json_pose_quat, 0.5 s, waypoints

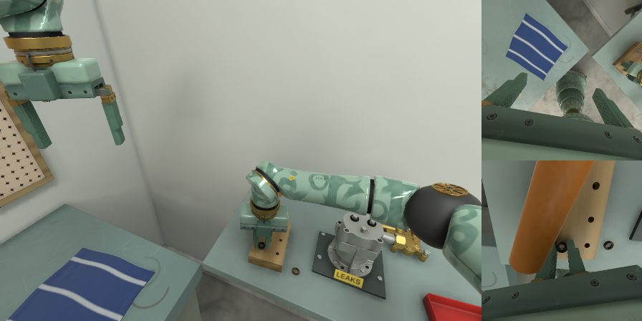R 529 -107 904, 0 0 -100, -20 -98 0, 18. L 516 221 1239, 0 0 -100, 0 -100 0, 110. Base. Camera 149 -10 1412, 84 -9 -54, -11 -99 0
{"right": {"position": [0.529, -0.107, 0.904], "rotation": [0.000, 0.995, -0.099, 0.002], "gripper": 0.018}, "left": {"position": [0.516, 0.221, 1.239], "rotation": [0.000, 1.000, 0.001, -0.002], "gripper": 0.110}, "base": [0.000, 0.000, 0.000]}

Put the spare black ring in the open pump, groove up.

{"right": {"position": [0.492, -0.250, 1.018], "rotation": [0.000, 0.989, -0.147, 0.001], "gripper": 0.000}}
